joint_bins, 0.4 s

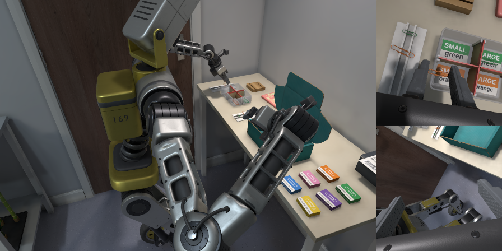R joints -11 76 32 126 -51 78 -4, 317 -234 286, 14 78 -61, 69 -52 -51, 110. L joints 55 83 -69 96 -109 48 24, 485 481 82, 52 5 -86, 9 -100 0, 30. Torso joints 381. Base. Camera -12 -759 720, 17 80 -58, 97 -24 -4

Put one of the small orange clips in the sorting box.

129 129 128 128 129 128 129 255 155 118 102 131 126 140 138 61 127 128 128 128
